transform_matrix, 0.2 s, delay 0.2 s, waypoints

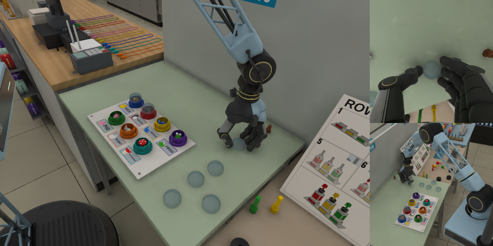R 787 -185 25, 3 -1 -100, 97 -25 4, 42, tips 0 -32 176, 30 28 178, 0 33 178, -30 28 178. Base. Camera 381 -567 548, 35 67 -65, 90 -44 2
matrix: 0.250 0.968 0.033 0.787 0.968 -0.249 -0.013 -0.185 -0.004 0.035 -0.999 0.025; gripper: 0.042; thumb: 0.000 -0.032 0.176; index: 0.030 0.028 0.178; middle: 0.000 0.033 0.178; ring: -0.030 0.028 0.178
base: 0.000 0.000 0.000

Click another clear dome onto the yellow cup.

matrix: 0.250 0.968 0.032 0.783 0.968 -0.250 -0.012 -0.182 -0.003 0.034 -0.999 0.047; gripper: 0.027; thumb: 0.000 -0.028 0.175; middle: 0.000 0.027 0.177; ring: -0.030 0.027 0.178
